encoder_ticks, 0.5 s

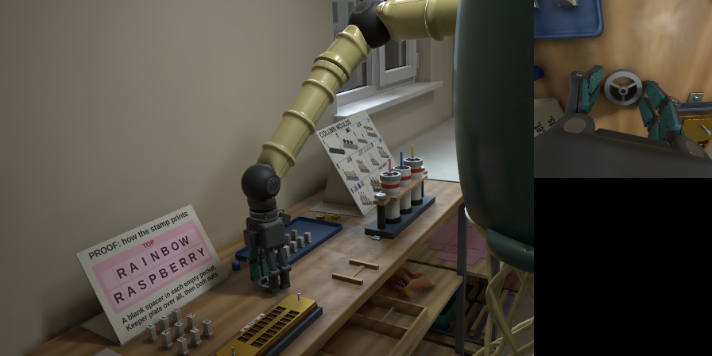R joints 93 1 49 96 89 49 8, 600 160 22, 0 0 -100, -100 7 1, 69. Torso joints 803. Camera -252 756 558, 78 -56 -27, -60 -79 -8
3101,2060,2605,3137,3058,2603,2140,69,803

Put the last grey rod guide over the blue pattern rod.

3099,2060,2603,3135,3054,2601,2141,45,803
